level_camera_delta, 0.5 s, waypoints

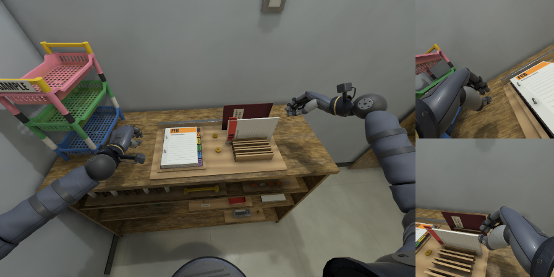R 315 415 508, -67 73 12, 3 -13 99, 10, tips 15 35 124, 21 59 125, 4 59 125, -13 59 121, -27 62 109. L -274 505 448, 8 82 56, 6 56 -83, 8, tips 15 -35 124, 21 -58 126, 4 -58 125, -12 -59 122, -28 -61 109. Base. Head -8 48. Camera 612, 0 75 66, 100 0 0

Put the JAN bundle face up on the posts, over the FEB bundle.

R456547507500500500501t500500500i500500500m500500500r500500500l500500500 L500500500t500500500i500501499m500500500r500499500l500500500 B500500500 E500499
